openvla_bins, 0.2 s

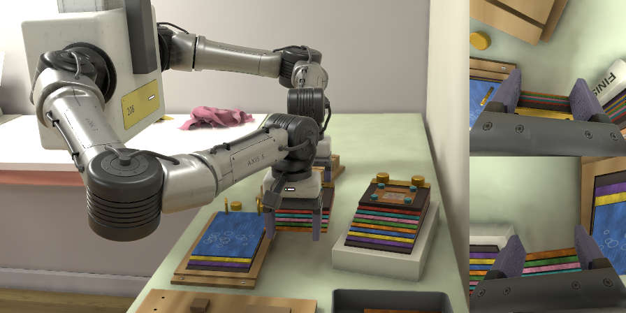R 105 130 1057, 6 96 29, -97 -1 24, 70. L 157 61 1265, 6 95 30, 97 1 -24, 70. Base. Camera 524, -6 -95 -30

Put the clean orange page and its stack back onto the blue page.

114 122 127 128 128 128 191 114 122 126 128 128 128 189 128 128 128
